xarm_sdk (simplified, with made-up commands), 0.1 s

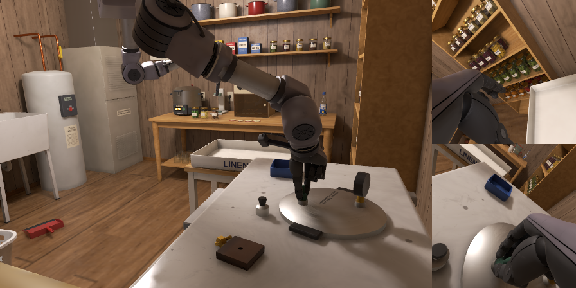R 301 -486 909, 0 -2 -100, 75 67 -1, 10, tips 16 35 124, 21 57 125, 5 62 125, -12 43 55, -28 40 51. L 486 327 1105, 22 1 -98, -95 24 -21, 96, tips 15 12 123, 26 -105 124, 5 -106 125, -16 -106 122, -40 -102 103. Base. Camera -149 -1054 1210, 36 90 -24, 92 -38 -3
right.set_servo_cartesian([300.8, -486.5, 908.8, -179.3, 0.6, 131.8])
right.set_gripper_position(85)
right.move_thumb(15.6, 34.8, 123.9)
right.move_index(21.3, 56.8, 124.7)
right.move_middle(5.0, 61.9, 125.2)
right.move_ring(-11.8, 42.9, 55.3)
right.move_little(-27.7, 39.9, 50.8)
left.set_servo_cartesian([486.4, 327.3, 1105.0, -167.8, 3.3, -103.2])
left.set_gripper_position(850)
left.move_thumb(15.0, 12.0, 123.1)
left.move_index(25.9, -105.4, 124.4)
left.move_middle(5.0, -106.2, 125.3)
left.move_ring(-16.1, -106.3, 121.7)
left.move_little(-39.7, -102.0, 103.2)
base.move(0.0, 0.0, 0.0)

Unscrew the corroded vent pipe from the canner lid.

right.set_servo_cartesian([302.0, -488.4, 908.9, -179.9, 0.1, 159.6])
right.set_gripper_position(0)
right.move_thumb(14.4, 46.5, 120.0)
right.move_index(21.3, 52.2, 123.5)
right.move_middle(5.0, 54.8, 122.0)
right.move_ring(-11.6, 42.5, 55.6)
right.move_little(-27.5, 39.9, 50.7)
left.set_servo_cartesian([486.8, 327.3, 1105.3, -167.8, 3.3, -103.2])
